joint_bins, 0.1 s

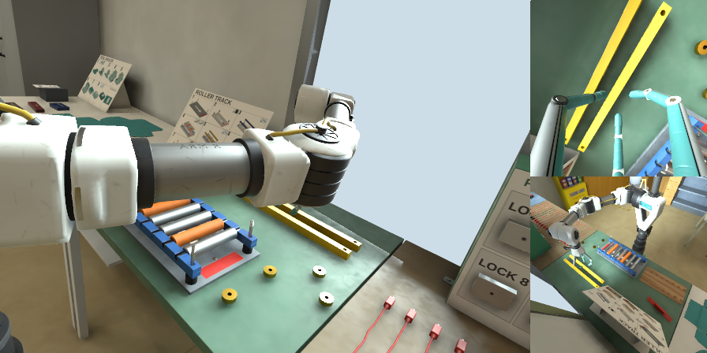R joints 95 16 -81 55 -96 97 30, 687 -35 63, 0 0 -100, -99 -15 0, 49, tips 0 -31 200, 27 16 200, -27 15 199. Torso joints 281. Base. Camera 117 -540 453, 62 68 -38, 77 -62 16

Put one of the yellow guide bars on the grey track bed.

126 129 127 129 127 126 128 71 128 128 128 128 128 128 128 128 128 128 128 128 128
